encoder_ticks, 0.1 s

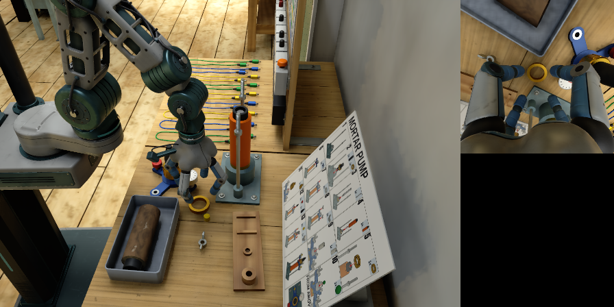R joints 17 0 5 141 0 34 -86, 455 -119 84, 0 0 -100, 35 94 0, 72, tips 0 -45 157, 46 0 157, 0 46 157, -46 0 157. Torso joints 574. Base. Camera 542 -793 794, 0 74 -67, 100 -1 -1
2238,2048,2104,3657,2048,2435,1068,72,0,-45,157,46,0,157,0,46,157,-46,0,157,574,0,0,2048

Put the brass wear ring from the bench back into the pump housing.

2238,2048,2108,3662,2050,2420,1069,72,0,-45,157,46,0,157,0,46,157,-46,0,157,574,0,0,2048
